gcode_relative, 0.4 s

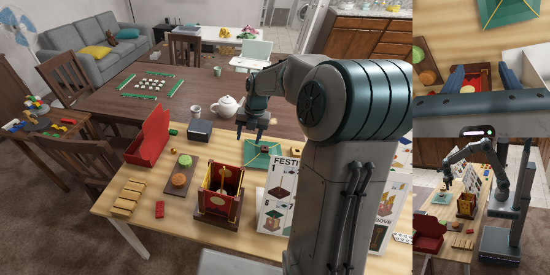R 535 127 233, -1 1 -100, -7 -100 0, 60. Base. Camera 4 169 725, 70 16 -69, 23 -97 0

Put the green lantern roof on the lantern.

G91 G1 X76.6 Y-46.1 Z-55.1 A0.1 B0.0 C2.3 S60.1
